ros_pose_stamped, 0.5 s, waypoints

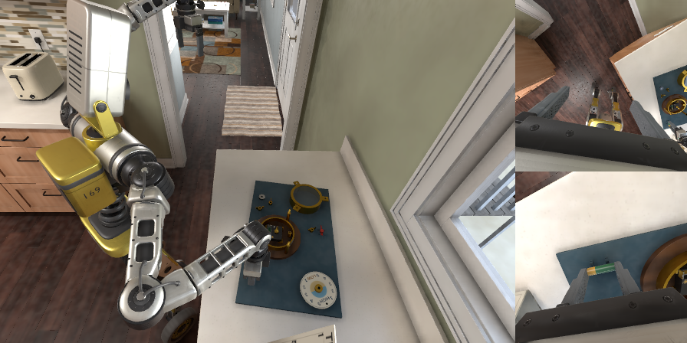R 153 -507 44, 0 0 -100, 81 58 0, 48. L 487 154 465, 0 0 -100, 0 -100 0, 110. Base. Camera -151 -737 846, 56 45 -69, 67 -74 6
right_pose: {position: {x: 0.1533, y: -0.5071, z: 0.0445}, orientation: {x: 0.458, y: 0.889, z: -0.001, w: 0.000}}
right_gripper: {position: 0.0479}
left_pose: {position: {x: 0.4868, y: 0.1538, z: 0.4651}, orientation: {x: 1.000, y: 0.000, z: 0.001, w: 0.000}}
left_gripper: {position: 0.1100}
base: {forward: 0.0000, left: 0.0000, turn_left: 0.000}

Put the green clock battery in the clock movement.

right_pose: {position: {x: 0.2776, y: -0.4562, z: 0.0956}, orientation: {x: 0.458, y: 0.889, z: -0.001, w: 0.000}}
right_gripper: {position: 0.0380}
left_pose: {position: {x: 0.4868, y: 0.1541, z: 0.4651}, orientation: {x: 1.000, y: 0.000, z: 0.001, w: 0.001}}
